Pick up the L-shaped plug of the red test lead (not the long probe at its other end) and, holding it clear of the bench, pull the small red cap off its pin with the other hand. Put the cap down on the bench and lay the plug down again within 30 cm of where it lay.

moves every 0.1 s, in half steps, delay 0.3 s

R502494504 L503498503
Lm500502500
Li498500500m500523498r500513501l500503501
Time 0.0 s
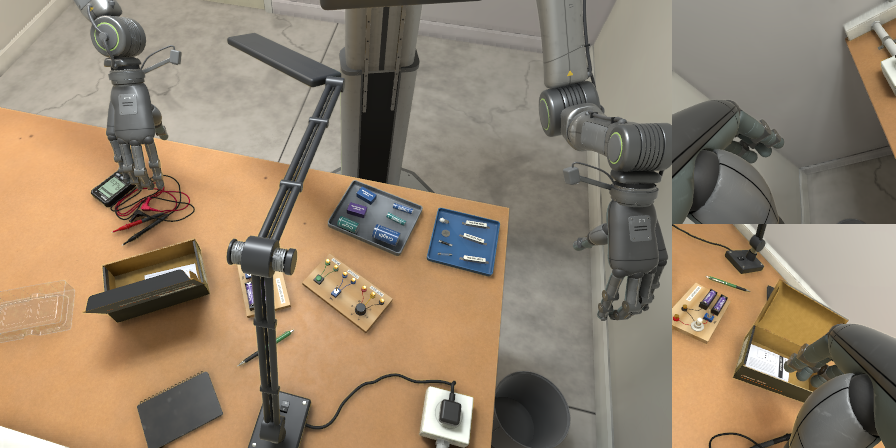C557 R401690416500600500507500400114t518487647i525624648m505625649r485625645l467623622e360582496 L611690342500600500493500600114t518513647i525376648m505376649r485375645l467377622e623681439

Li495500500m500552482r500549492l502526508
R500496506 Li494500499m502565454r502570465l507563495
Li495500499m503547449r503560437l509572462
Lm502520463r503529444l505546445
Lm501505485l502514455
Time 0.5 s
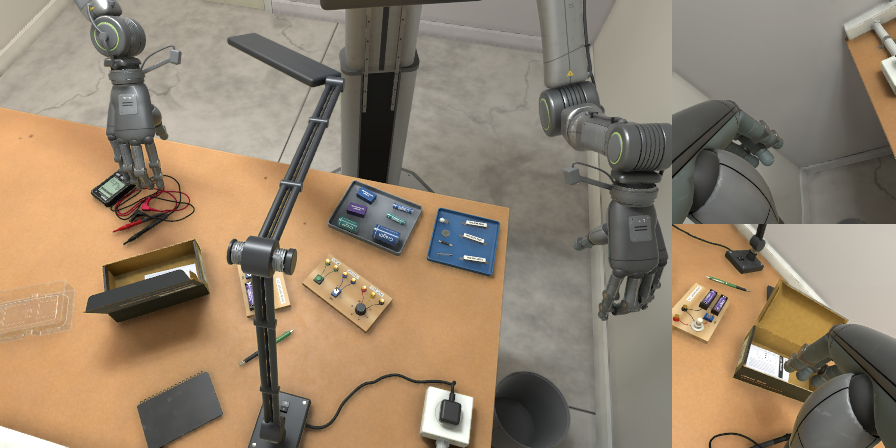C557 R401690416500600500507500400114t518487647i525624648m505625649r485625645l467623622e361581496 L611690342500600500493500600100t518513647i522376648m504415640r485408643l468393628e623681439

Lm500502492l500498483
Lm500500494r500500498l501500498
Ll501500498
hold
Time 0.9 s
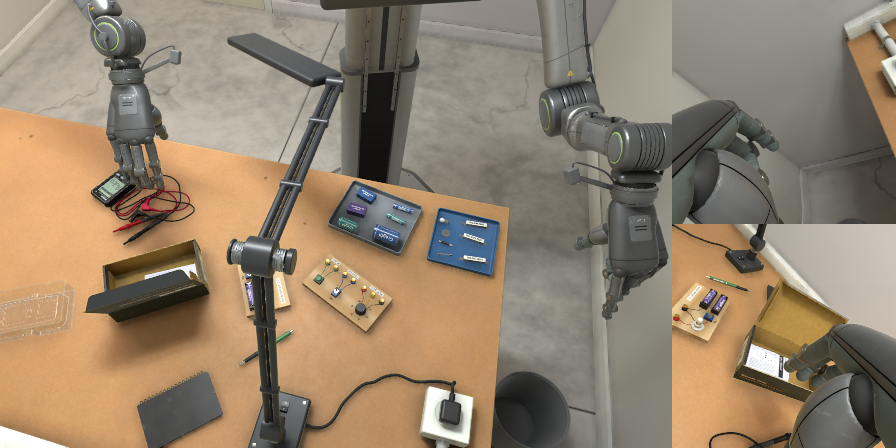C557 R401690416500600500507500400114t518487647i525624648m505625649r485625645l467623622e361581496 L611690342500600500492500600083t518513647i518376647m507448593r488453580l474454574e623681439

hold
Ll500500498
Ri499500500m500492500r500498500
Ri496500500m500469494r500477500l501491504
Ri494500500m501440471r501439483l504458506
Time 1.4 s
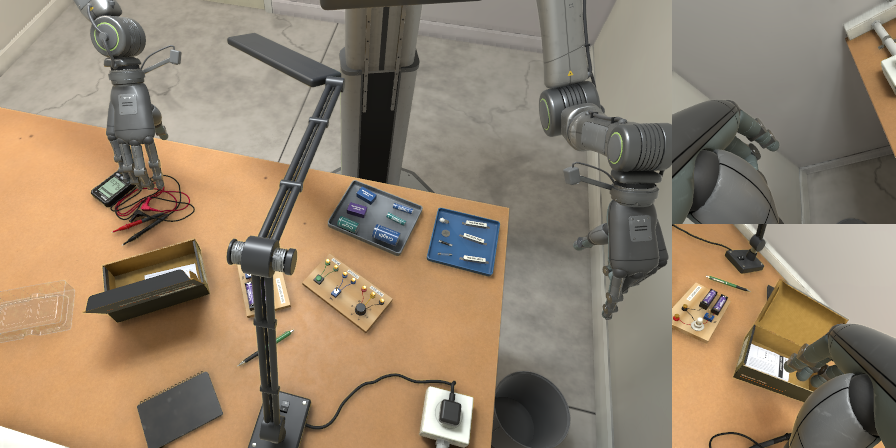C557 R401690416500600500507500400114t518487647i525624648m505625649r485625645l467623622e361581496 L611690342500600500492500600083t518513647i518376647m507448588r488453579l475454572e623681439

Ri494500499m502439446r503427448l508428483
Rm502462452r503451438l508435449
Rr502483457l504466447
Rl501495468
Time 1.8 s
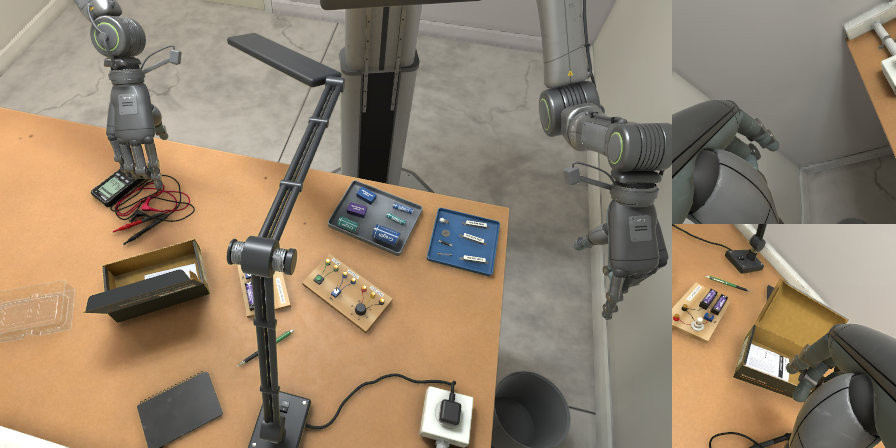C557 R401690416500600500507500400089t518487647i519623648m506565621r486564627l471579627e361581496 L611690342500600500492500600083t518513647i518376647m507448588r488453579l474454571e623681439

Rm500499497r500500497l499503490
Rm501499495r500500497l500501496
Rl500501497
Rr500500497l501500498
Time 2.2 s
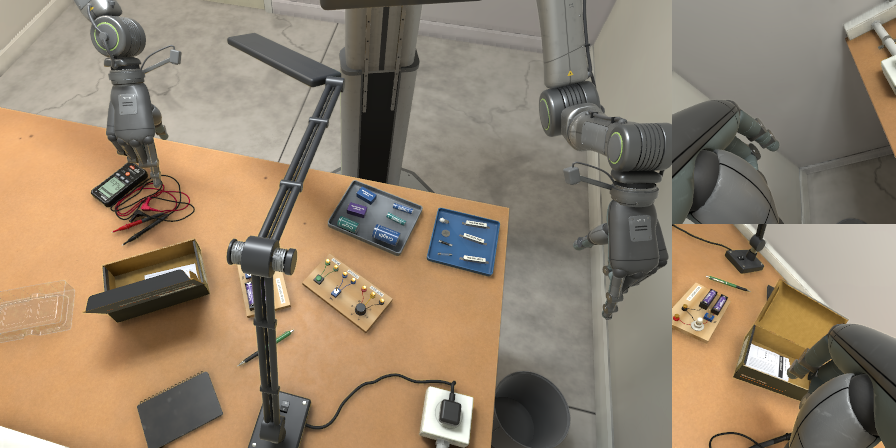C557 R401690416500600500507500400080t518487647i518619649m507552593r488547583l474546574e361581496 L611690342500600500492500600083t518513647i518376647m507448588r488453579l474454571e623681439

Rm500500499
Rr500500498
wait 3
R497500503499496501500t500506501i500499500
R494504503499490501500t500510501i500495500
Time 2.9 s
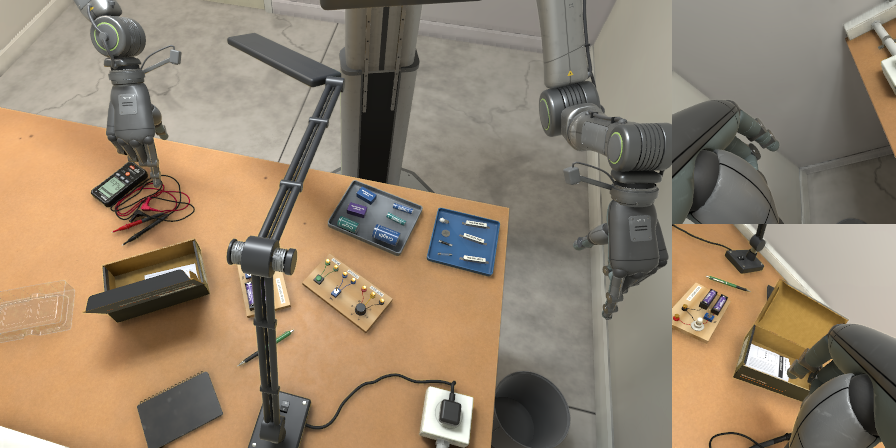C557 R401690416500600500507500400080t518487647i518619649m508552589r488547579l475546571e361581496 L611690342500600500492500600083t518513647i518376647m507448588r488453579l474454571e623681439

R489512503497484503500t500512501i500493500
R485518505499478504500t500511500i500495498 L500498503
R480522503499474504500t500511500i500497498
R479524502499470504500t500511500i500496499
R479524502499470504500t500510496i500494500
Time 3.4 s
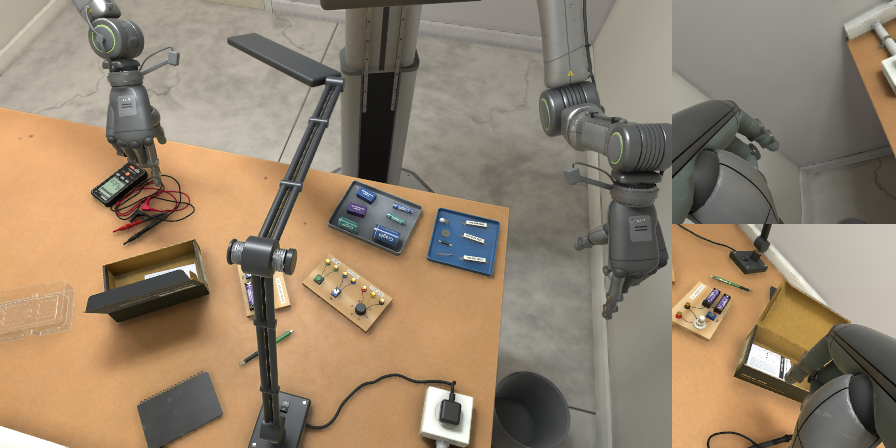C557 R399692416499600500513500401065t518498648i518610651m508552589r488547579l475546571e360586500 L611690342500600500492500600083t518513647i518376647m507448588r488453579l474454571e623681439

R482524502497470506500t500510489i500491496
R482524502497470506500t500510484i500490490
R480524503497470506500i500490485
R479526502497470506500t501506490i501491484
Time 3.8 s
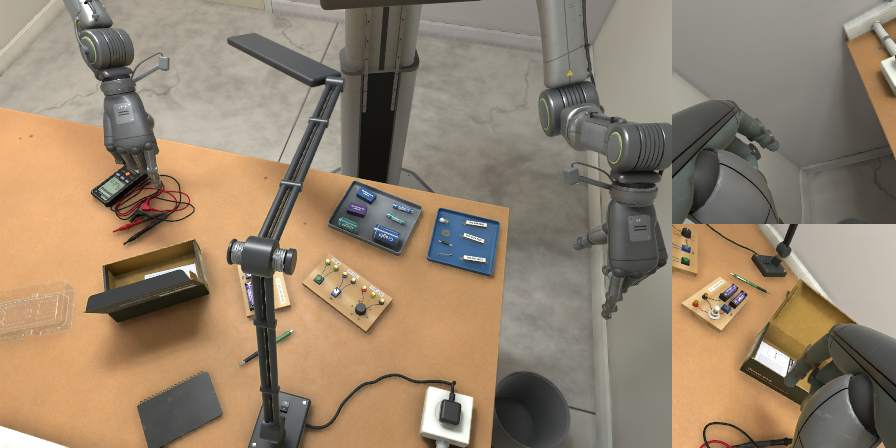C557 R395697415497600499531500405044t518514644i518602649m508552589r488547579l475546571e359595505 L611690342500600500493500600083t518513647i518376647m507448588r488453579l474454571e622681439

R479528502497468506500t501507495i501491490
R477530500497466506500t502510496i502490495
R477530500499466504500t501510498i501490499
R477530500497464506500i501495500
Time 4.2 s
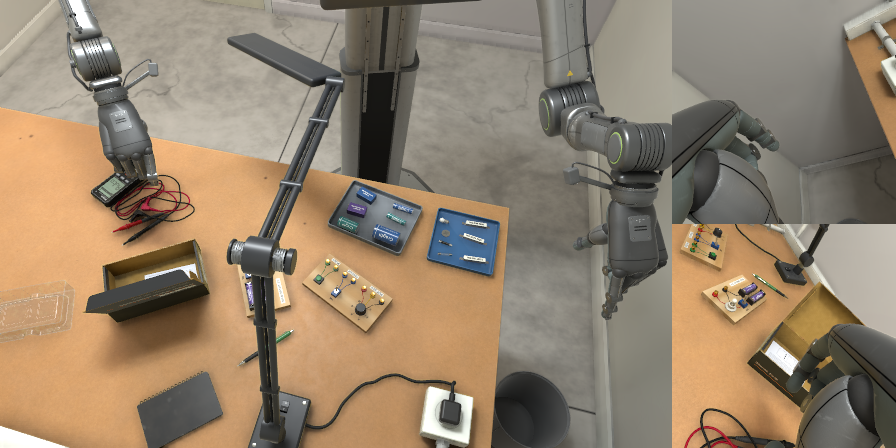C557 R392701415494600497545500411030t519522630i519589632m508552589r488547579l475546571e360604508 L611690342500600500492500600083t518513647i518376647m507448588r488453579l474454571e622681439

R479530502497464506500t500504500i500495500
R477532500497464506500t500499500i500496500
R477532500497466506500t500499500
R476532502499466507500t500501500i500498500
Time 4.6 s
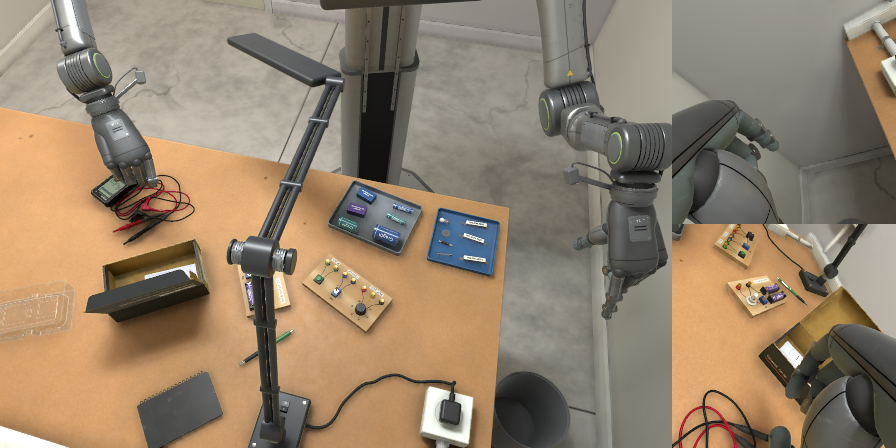C557 R387707415492600495561501421015t520533628i520580630m508552589r488547579l475546571e361615510 L611690342500600500493500600083t518513647i518376647m507448588r488453579l474454571e622681439

R476530502499466507500t500503500
R476530502499464507500t500502500i500497499m500500499r500501499l500500499
R477530500497464506500i500499500m500501500r500501500
R476532499497464506500i500499500
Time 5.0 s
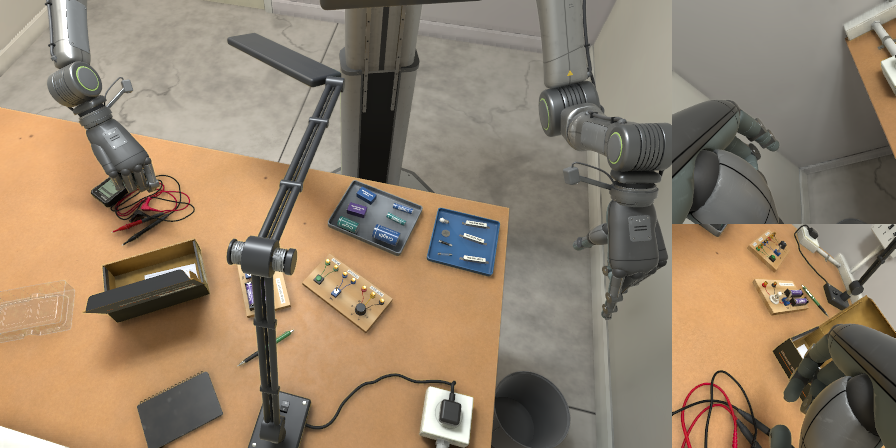C557 R383713415490599492575502434013t520533628i521576630m508552589r488547579l475546571e363624509 L611690342500600500492500600083t518513647i518376647m507448588r488453579l474454571e623681439

R476532499499466504500t501501500i500501500m500500501
R476532502500466506500l500500501
R477528500500470506500t500501500
R482524502497474506500
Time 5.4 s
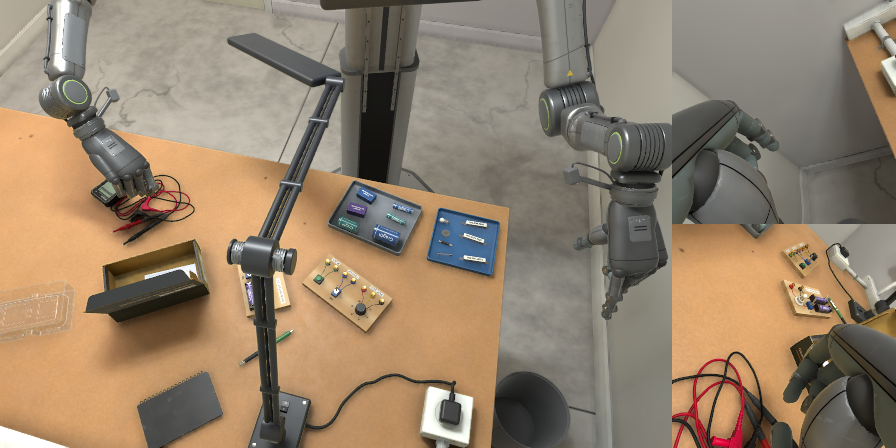C557 R379718414489599488587504451011t520535628i521575630m508552588r488548579l474546570e365633507 L611690342500600500492500600083t518513647i518376647m507448588r488453579l474454571e623681439

R484518502499480504500
R490512502499484504500
hold
hold
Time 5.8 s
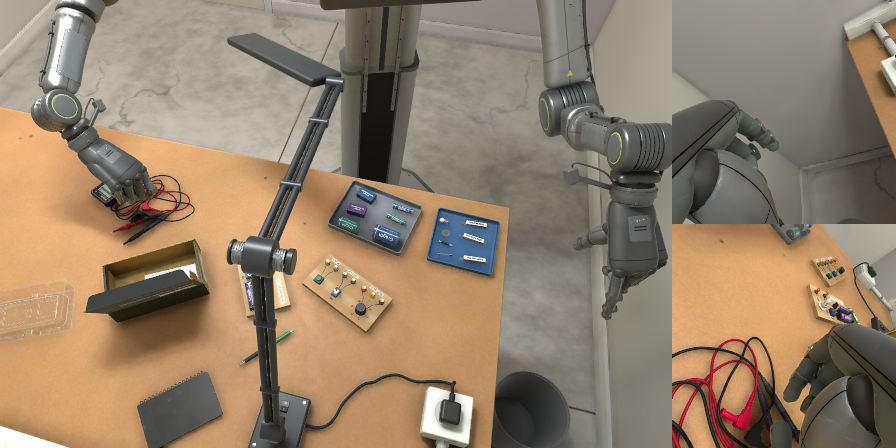C557 R375723414489598486594506467010t520536628i521576629m508552589r488548579l474546571e367639503 L611690342500600500492500600083t518513647i518376647m507448588r488453579l474454571e623681439

hold
hold
hold
hold
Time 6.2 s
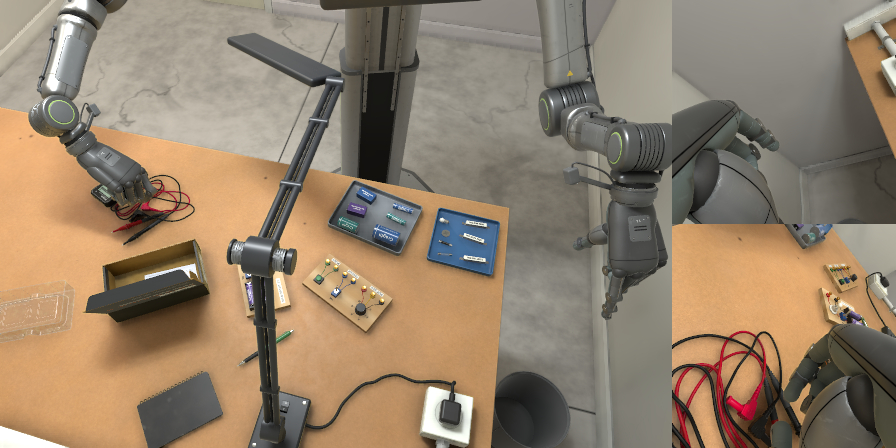C557 R374725414488598485596507472010t520536628i521576629m508552589r488548579l474546571e368641502 L611690342500600500492500600083t518513647i518376647m507448588r488453579l474454571e623681439

R503496506
hold
hold
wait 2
R501496501
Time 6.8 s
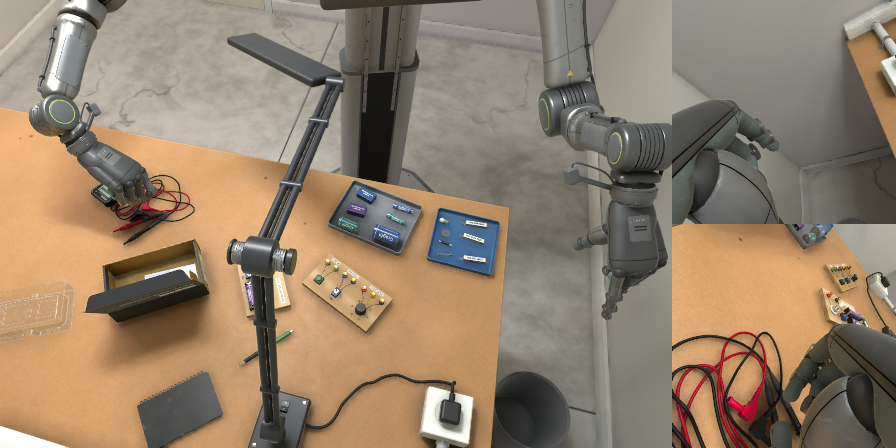C557 R374725414488598485596507472010t520536628i521576629m508552589r488548579l474546571e367640503 L611690342500600500492500600083t518513647i518376647m507448588r488453579l474454571e623681439

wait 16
R509518514500498500500
R516538524l501500500
R520556531501496499500t500503499i500497499m500500498r500500498l501500499
R520558528t500501500i500499500m500500499r500499500l501500500
R515554519500496500500t500501500i500498500
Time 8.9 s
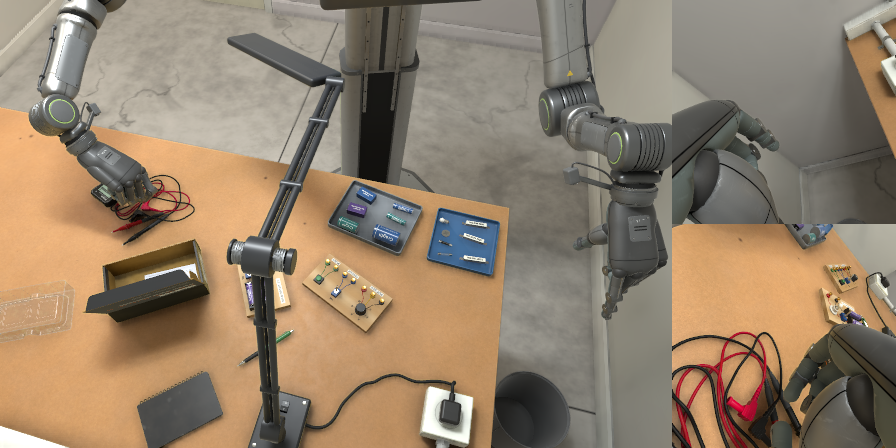C557 R375727415489598485596507472010t520536628i521576629m508552589r488548579l474546571e368642503 L611690342500600500492500600083t518513647i518376647m507448588r488453579l474454571e623681439

R509546511t501505498i501495498m500500498r500500498l500500498
R504534504t500499500i500500501m500500501r500501500l499500500
R503524500500500500500t500502499i500497499m500500499r500501499l500500499
R501514501t500498501i500502501m500500502r500500501l500500501
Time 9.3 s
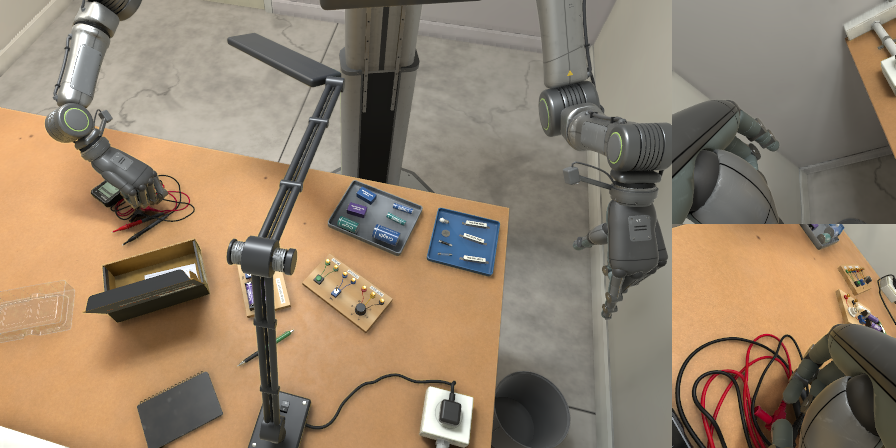C557 R377736419489598485596507474008t520537628i521574629m508552588r488547579l475546571e372650505 L611690342500600500492500600083t518513647i518376647m507448588r488453579l474454571e623681439

Rt500499501
Rt500499503i500502501
Rt500500502i500499501
Rt500503502i500496501
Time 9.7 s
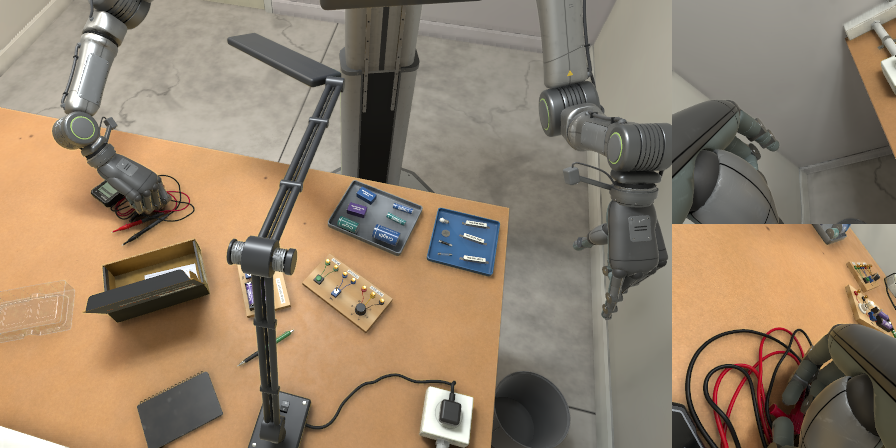C557 R377740419489598485596507474005t521539626i522573629m508551588r488548578l474546571e374653504 L611690342500600500493500600083t518513647i518376647m507448588r488453579l474454571e622681439

R500504503t500504501
Rt500499501i500495500
Ri500495500
R501504501i500495500
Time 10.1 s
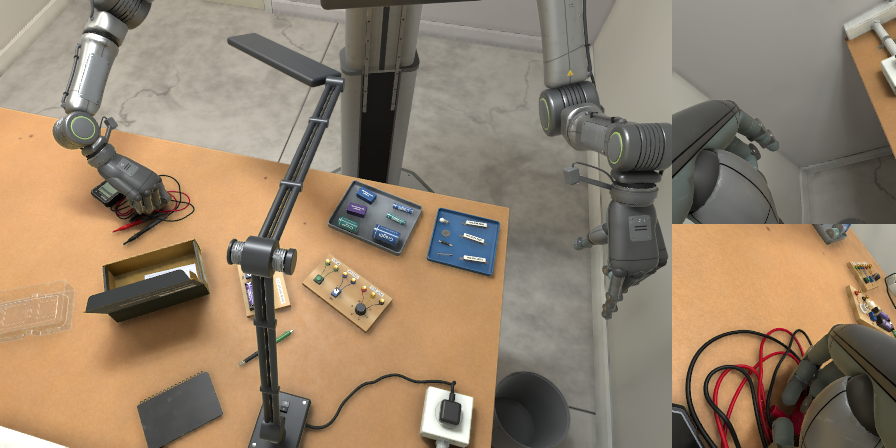C557 R377739419489598485596507474003t520540627i522570630m508551588r488548578l474546571e374652504 L611690342500600500493500600083t518513647i518376647m507448588r488453579l474454571e622681439

Ri501495500
Ri500495500
Ri500495500
Ri500496499
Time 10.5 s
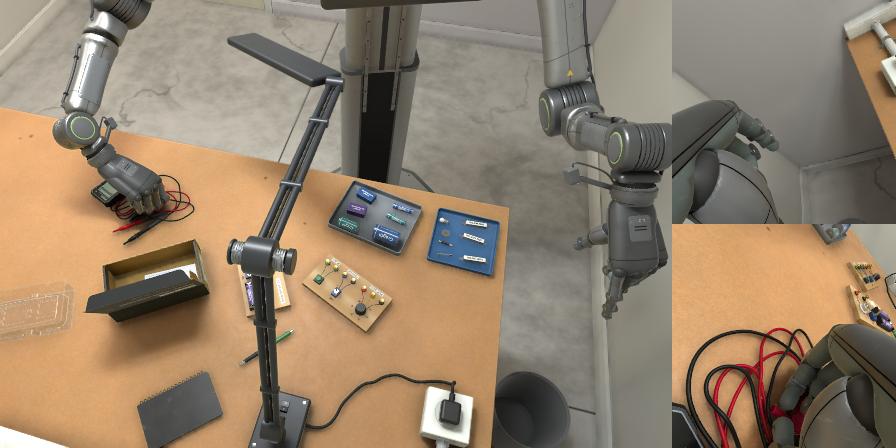C557 R377740419489598485596507474001t520539627i522564630m508551588r488548578l474546571e374653504 L611690342500600500492500600083t518513647i518376647m507448588r488453579l474454571e622681439

Ri501496499
Rt501504500i501497498
Rt501510497i502492495m500500497r500500497l501501498
Rt502516494i503487491m500500496r500500496l501501497
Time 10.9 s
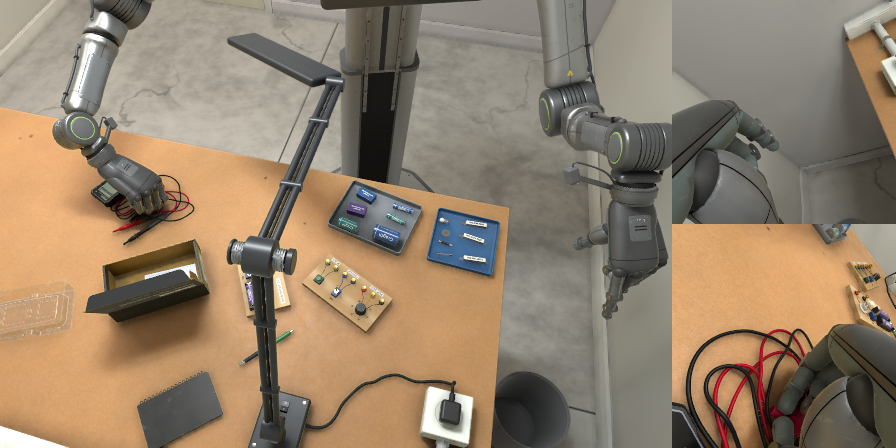C557 R377740419489598485596507474000t521539626i523561629m508551588r488548578l474546571e374653504 L611690342500600500492500600083t518513647i518376647m507448588r488453579l474454571e622681439

Rt502518493i502485490
Rm500500496r500500497l501501497
R499502501i503484489m500500496r500500497l501501497
Rt503518492m500500496r500500497
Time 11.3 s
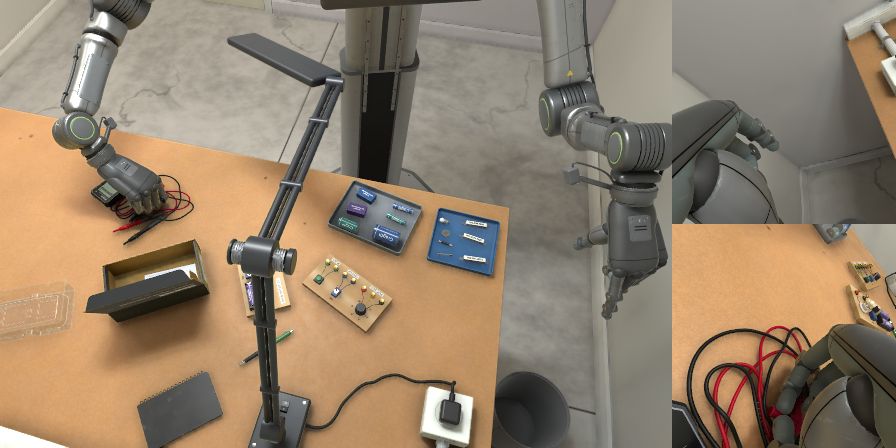C557 R377740419489598485596507474000t520540627i523561630m508552585r488548575l475547568e374652504 L611690342500600500493500600083t518513647i518376647m507448588r488453579l474454571e622681439

R497504503m500500496r500501497l500500497
Rm500500496r500501497
Rr500501497l500500497
Rm500501497r499501497
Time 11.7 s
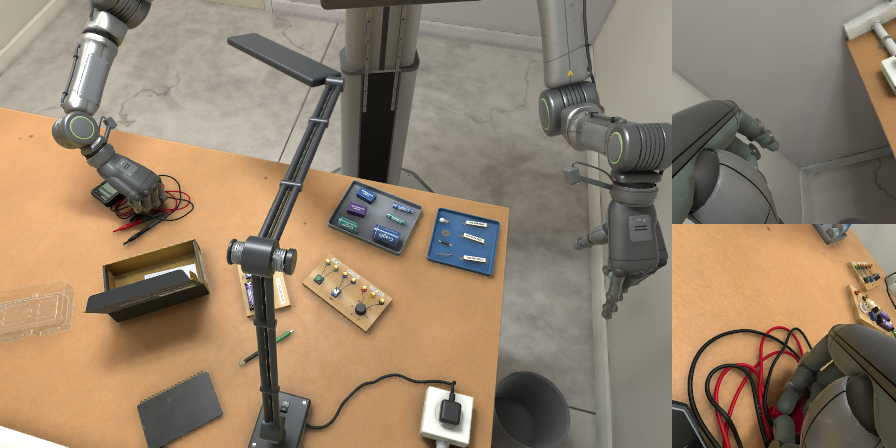C557 R377739419489598485596507474000t520541627i523561630m508552580r489548572l475548565e374652504 L611690342500600500492500600083t518513647i518376647m507448588r488453579l474454571e622681439

hold
Rm500501498r499501498l500501499
hold
hold
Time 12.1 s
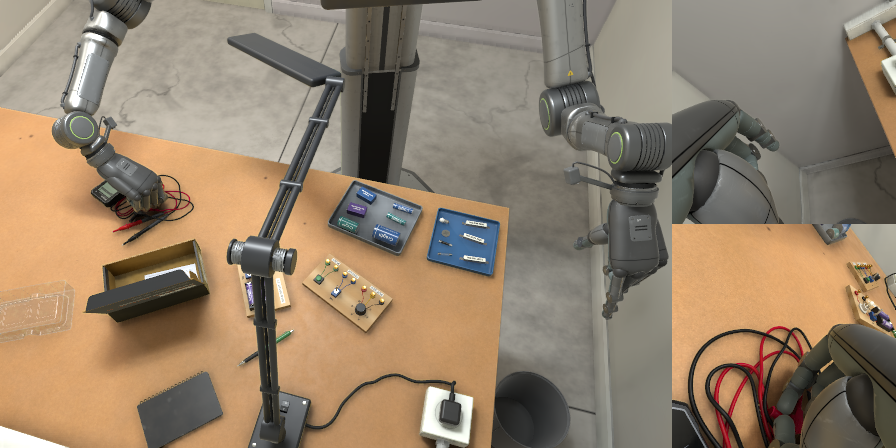C557 R377739419489598485596507474000t520541627i523561630m508553575r488550567l474549561e374652504 L611690342500600500492500600083t518513647i518376647m507448588r488453579l474454571e622681439

Rm500501499r500502499l500501499
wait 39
R497482503 L494500503499502501500t500499500i500504501
R499460501 L490500504499504504500t500496501i500510502
R499438501501500499500 L482500507499508504500t500493501i500513502
R503422503503500497500 L478500509499510507500t500491501i500513501
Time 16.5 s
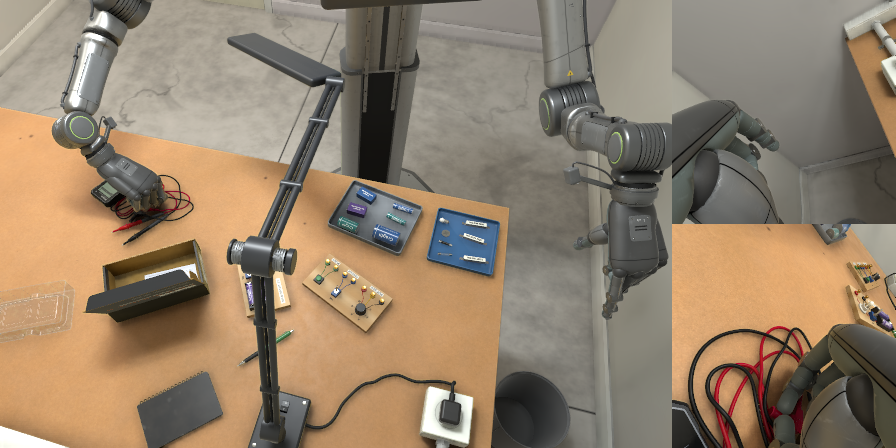C557 R377739419489598485596507474000t520541627i523561630m508554574r488551566l474550560e373652504 L611690342500600500492500600083t518513647i518376647m507448588r488453579l474454571e622681439

R507410504508500494500 L472502512497514509500t500489500i500512500
R507404504511500491500i504482487 L468504511497516511500t500489500i500511498
R509400503517500488500 L461504512497518511500t500489500i500511493
R510398501518500487500 L458504512497518511500t500490499i500510487
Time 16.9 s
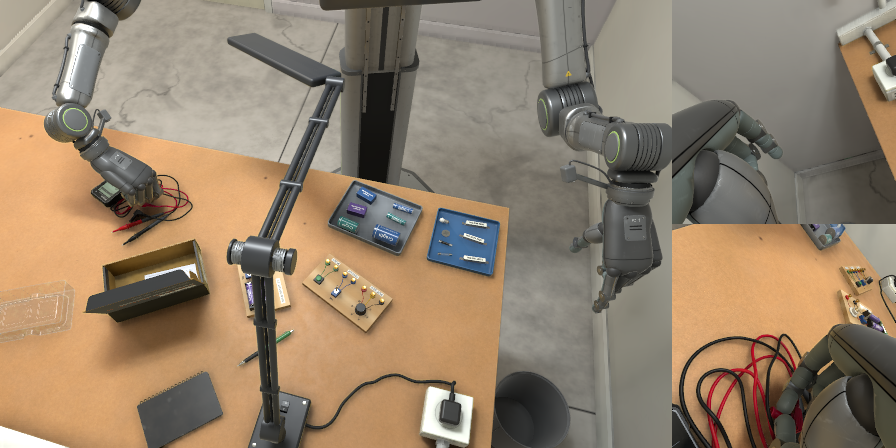C557 R376730419490599486596506474000t519542627i523562631m508554574r488551566l474550560e368642505 L608690343498600500497500600067t518504648i518391649m507448588r488453579l474454571e622682440

R513396501520500488500 L456504514496520513500t500490495i501509484
R514396500520502488500 L456504514497520514500t500489487i502509487
R517396500520502488500 L456504514497520514500t501489482i502509493
R516396498518504490500 L456504514497520514500t501492485i501510498
